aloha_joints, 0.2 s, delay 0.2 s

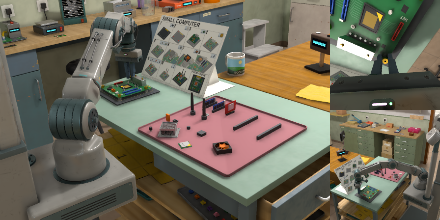R joints -44 60 11 46 -10 75 -161, 523 519 42, 0 1 -100, -55 84 0, 13. Torso joints 412. Base. Camera -265 -983 626, 49 77 -41, 83 -56 -6
[-0.766, 1.044, 0.199, 0.804, -0.175, 1.300, -2.809, 0.12, 0.412, 0.000, 0.000, 0.000]

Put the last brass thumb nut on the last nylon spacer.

[-0.766, 1.047, 0.198, 0.810, -0.175, 1.294, -2.809, 0.00, 0.412, 0.000, 0.000, 0.000]
